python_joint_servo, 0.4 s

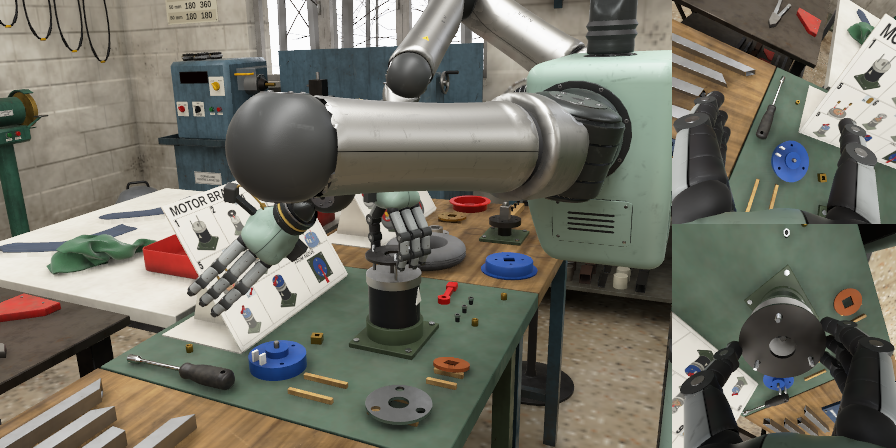R joints 128 8 -116 121 -55 23 51, 390 1 171, 0 0 -100, -87 50 0, 95, tips 0 -58 145, 23 48 147, 0 54 147, -23 49 146. L joints 106 63 -105 138 -70 -46 -91, 554 266 207, 78 4 -62, 23 -94 23, 126, tips 0 76 145, 23 -74 147, 0 -74 147, -23 -74 147. Torso joints 717. Base. Camera -50 987 543, 47 -84 -28, -88 -48 -5
right.servo_j([2.230, 0.145, -2.018, 2.105, -0.952, 0.397, 0.890])
right.gripper.move(0.095)
right.move_thumb(0.000, -0.058, 0.145)
right.move_index(0.023, 0.048, 0.147)
right.move_middle(0.000, 0.054, 0.147)
right.move_ring(-0.023, 0.049, 0.146)
left.servo_j([1.851, 1.095, -1.840, 2.411, -1.221, -0.811, -1.584])
left.gripper.move(0.126)
left.move_thumb(0.000, 0.076, 0.145)
left.move_index(0.023, -0.074, 0.147)
left.move_middle(0.000, -0.074, 0.147)
left.move_ring(-0.023, -0.074, 0.147)
torso.move(0.717)
base.move(0.000, 0.000, 0.000)

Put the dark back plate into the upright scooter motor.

right.servo_j([2.184, 0.119, -2.064, 2.104, -0.919, 0.330, 0.895])
right.gripper.move(0.081)
right.move_thumb(0.000, -0.045, 0.146)
right.move_index(0.023, 0.040, 0.147)
right.move_middle(0.000, 0.049, 0.147)
right.move_ring(-0.023, 0.041, 0.146)
left.servo_j([1.852, 1.095, -1.839, 2.412, -1.223, -0.810, -1.581])
